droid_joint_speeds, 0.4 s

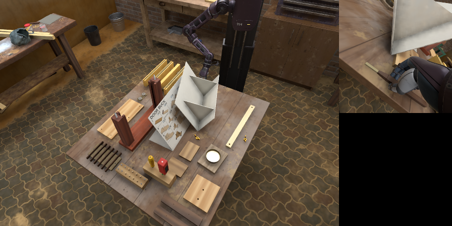R joints -3 55 -64 111 -21 -62 103, 274 -236 7, 0 0 -100, 95 -31 0, 14, tips 11 24 105, 20 50 105, 5 51 104, -9 36 47, -16 30 49. Torso joints 810. Base. Camera 1635 -96 1232, -60 -22 -77, -24 97 -8

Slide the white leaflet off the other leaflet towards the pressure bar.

[0.00, 0.00, 0.00, 0.00, 0.00, 0.00, 0.00, 0.72, 0.003, -0.001, 0.000, 0.000, 0.011, 0.001, 0.000, 0.009, 0.001, 0.000, -0.003, 0.013, -0.003, 0.004, 0.000, 0.000, 0.000, 0.000, 0.000]
